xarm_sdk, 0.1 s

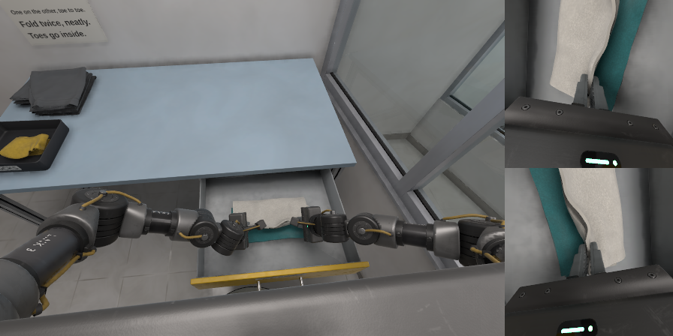R 412 -203 719, 44 27 -85, 89 -2 45, 8. L 414 -17 719, 43 -28 -86, -89 1 -45, 7. Base. Head -6 56. Camera 121 -7 1531, 55 -6 -83, -10 -99 0
right.set_servo_cartesian([412.1, -203.0, 718.6, 152.0, -14.5, 96.6])
right.set_gripper_position(59)
left.set_servo_cartesian([413.8, -17.1, 718.7, -152.1, -14.4, -98.0])
left.set_gripper_position(51)
base.move(0.0, 0.0, 0.0)
head.move(-5.9, 56.1)

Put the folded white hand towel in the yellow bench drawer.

right.set_servo_cartesian([402.0, -203.0, 708.4, 151.5, -14.4, 96.7])
right.set_gripper_position(42)
left.set_servo_cartesian([402.9, -16.1, 708.5, -151.6, -14.3, -98.2])
left.set_gripper_position(35)
base.move(-0.2, 0.0, 0.0)
